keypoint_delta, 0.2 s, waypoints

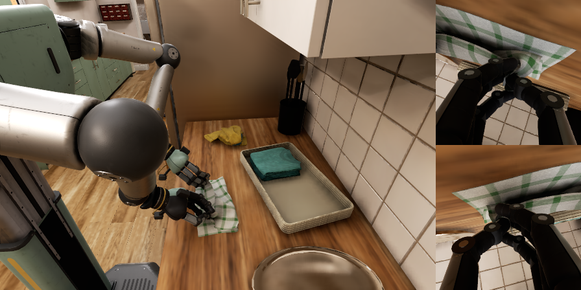R -62 569 486, 73 65 22, -15 -16 98, 0, tips 0 -7 144, 23 -7 143, 0 8 149, -23 -5 144. L -79 562 631, 73 65 -19, -2 30 95, 0, tips 0 6 144, 23 2 144, 0 -12 148, -23 6 143. Base. Camera 1524, -2 55 84, 100 4 0

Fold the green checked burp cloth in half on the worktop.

R503491501500499499500499499t500510495i500501501m500484494r500499499 L505489500501500500501500500t500488493i500502498m500515494r500500500 B500500500
